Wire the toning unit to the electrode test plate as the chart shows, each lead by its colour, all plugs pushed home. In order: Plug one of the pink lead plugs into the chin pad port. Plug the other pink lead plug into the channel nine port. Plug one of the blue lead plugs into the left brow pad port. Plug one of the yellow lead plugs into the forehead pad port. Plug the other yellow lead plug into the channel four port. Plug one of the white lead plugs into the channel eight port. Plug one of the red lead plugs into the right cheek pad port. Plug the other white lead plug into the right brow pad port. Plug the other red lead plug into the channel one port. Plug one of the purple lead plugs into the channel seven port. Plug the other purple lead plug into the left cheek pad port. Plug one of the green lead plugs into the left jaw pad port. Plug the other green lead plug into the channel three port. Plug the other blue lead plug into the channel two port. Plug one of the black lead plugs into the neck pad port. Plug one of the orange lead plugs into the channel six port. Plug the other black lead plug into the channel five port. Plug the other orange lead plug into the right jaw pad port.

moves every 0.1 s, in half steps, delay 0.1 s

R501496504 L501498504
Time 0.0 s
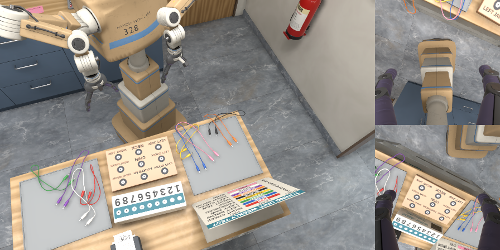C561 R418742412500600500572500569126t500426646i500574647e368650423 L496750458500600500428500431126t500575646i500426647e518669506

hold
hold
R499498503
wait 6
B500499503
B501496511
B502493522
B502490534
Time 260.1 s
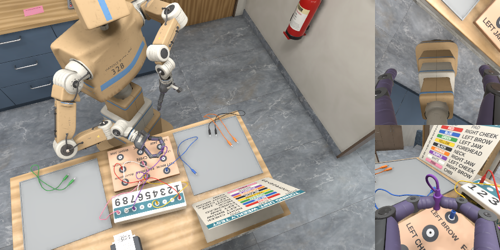C561 R483798374589524461461493408005t500489630i500510630e373779373 L486781442500600500450500414126t500575646i500426647e494699494

R499542503507500496500t500510494i500483489
R499516503t500506496i500489493
Rt500506497i500490494
hold
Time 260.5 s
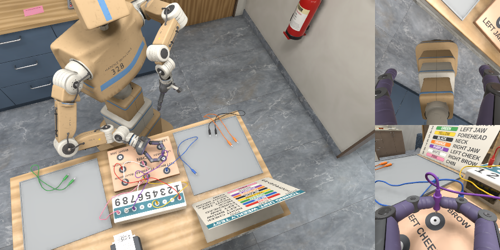C561 R483809374590523462461500408005t500488629i500510630e372781376 L486781442500600500450500414126t500575646i500426647e495699494

hold
hold
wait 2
R500496500
hold
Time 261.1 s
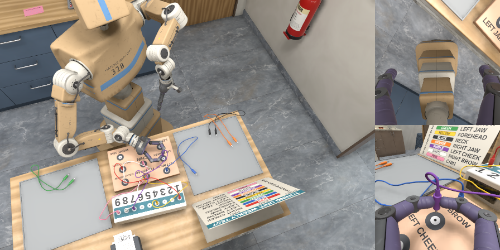C561 R483809374590523462461500408006t500488630i500510630e372781376 L486781442500600500450500414126t500575646i500426647e495700494

R499496503
hold
R498498504
R499506506
R501512504
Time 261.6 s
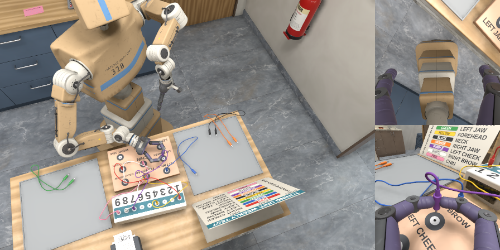C561 R483809374590523462461500408006t500488630i500510630e372781376 L486781442500600500450500414126t500575646i500426647e495700494

R502516506498500501500
R500514507
R499510506
R498508504
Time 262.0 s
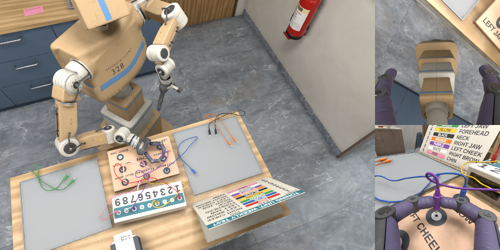C561 R483813374590523462461499408006t500488630i500510630e373783377 L486781442500600500450500414126t500575646i500426647e495700494

R499506503
R499504503
R499506503
R498506504
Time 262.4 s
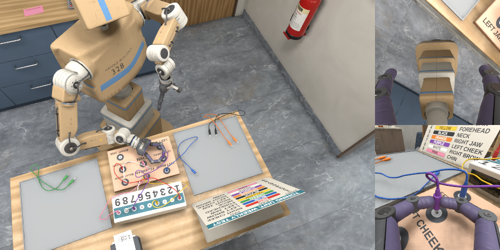C561 R483815374590523462461499408006t500488630i500510630e373784378 L486781442500600500450500414126t500575646i500426647e495700494

R498504504
Rt500508495i500487492
Rt500509495i500485491
Rt500510494i500483489
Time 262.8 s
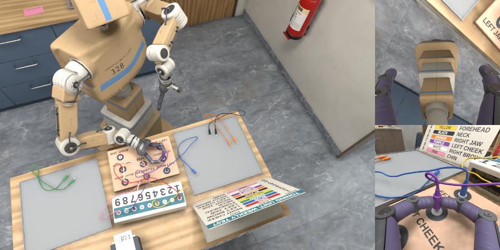C561 R483815374590523462461499408006t500488629i500511630e373784378 L486781442500600500450500414126t500575646i500426647e495700494

R499502503t500512492i500480486
R499510503t500513491i500479485
R498518504
R498518504
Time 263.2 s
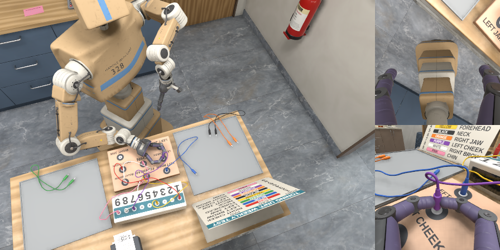C561 R483816374590522462461500408005t500489629i500511630e373784379 L486781442500600500450500414126t500575646i500426647e495700494

R498522504t500513492
R498520504
R498510504
R496502505
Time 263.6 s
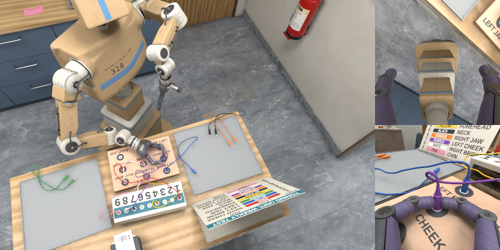C561 R484818374590522462461500408005t500489629i500511630e374785379 L486781442500600500450500414126t500575646i500426647e494700494

R496494505
R498492504
hold
Rt500511493i500480486
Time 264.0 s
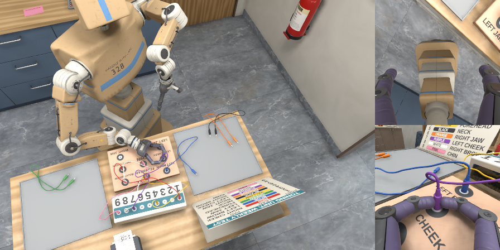C561 R484818374589523462461499408005t500489629i500511630e373785379 L486781442500600500450500414126t500575646i500426647e494700494

Rt500512492i500479485
Rt500510494i500483489
R498496504t500503498i500494497
Rt500499500i500501500
Rt500497500i500503500
Rt500495500i500505500
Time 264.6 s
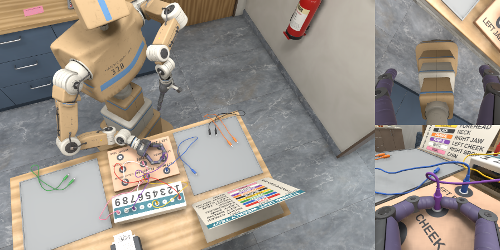C561 R483818374590523462461499408007t500488630i500512631e373785379 L486781442500600500450500414126t500575646i500426647e495699494

R501498502t500493501i500506500
Rt500496500
Rt500498500
hold
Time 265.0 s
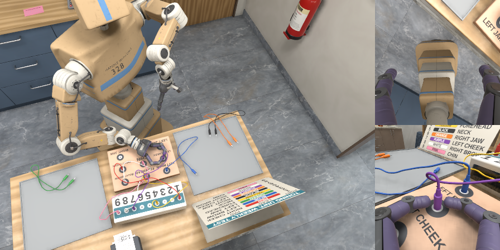C561 R484818374590523462461499408020t500482630i500517631e373785379 L486781442500600500450500414126t500575646i500426647e495700494

hold
hold
R488472508e497490488
R479446512498500501500e487480480
R476428511491496508500e484472472
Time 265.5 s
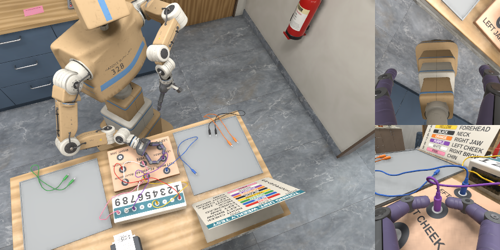C561 R482814375589523462461499408021t500481630i500519631e373784378 L486781442500600500450500414126t500575646i500426647e495700494

R478420507481490518500e485460464
R470428499464480532500e479434447
R457448490450470544500t500499500i500501500e467404438
R444466485442462549500e455376437
